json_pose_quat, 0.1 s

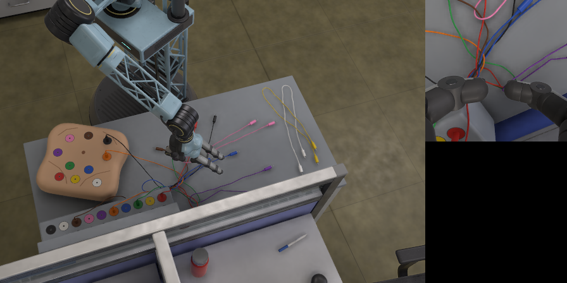R 340 644 156, -4 7 -100, -52 85 8, 16, tips 0 -21 158, 30 119 162, 0 19 160, -30 124 157. Base. Camera 952 1187 1811, -39 -28 -88, -67 74 6
{"arm": {"position": [0.340, 0.644, 0.156], "rotation": [0.011, 0.271, -0.962, -0.041], "gripper": 0.016, "thumb": [0.000, -0.021, 0.158], "index": [0.030, 0.119, 0.162], "middle": [0.000, 0.019, 0.160], "ring": [-0.030, 0.124, 0.157]}, "base": [0.000, 0.000, 0.000]}

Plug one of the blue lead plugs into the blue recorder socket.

{"arm": {"position": [0.302, 0.650, 0.116], "rotation": [0.006, 0.147, -0.988, -0.042], "thumb": [0.000, -0.020, 0.157], "index": [0.030, 0.124, 0.157], "ring": [-0.030, 0.125, 0.157]}}
